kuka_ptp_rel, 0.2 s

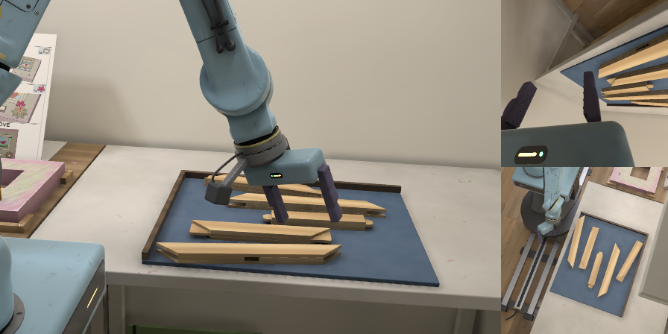R joints -55 28 -23 133 34 2 -59, 427 226 136, 37 7 -93, -82 50 -29, 72. Torso joints 541. Camera 393 -577 483, -2 94 -33, 100 4 5

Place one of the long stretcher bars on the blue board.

PTP_REL {A1 -3.63, A2 1.71, A3 -1.70, A4 0.44, A5 -5.17, A6 -3.79, A7 -4.78}
